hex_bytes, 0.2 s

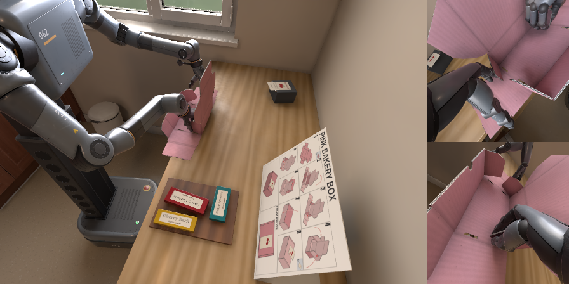R -72 736 756, 10 99 -12, 49 6 87, 0, tips 16 35 124, 24 50 122, 6 50 124, -13 51 120. L -52 711 1010, -20 98 5, -83 -20 52, 96, tips 17 13 122, 29 -107 123, 6 -107 124, -18 -107 121. Base. Camera 1605, 3 74 67, 100 -3 0

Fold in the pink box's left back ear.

800800800800800800FFF80080080080080080080080080080080080087180B80E80E7309A3000800800800800800800800800800800800800800800800
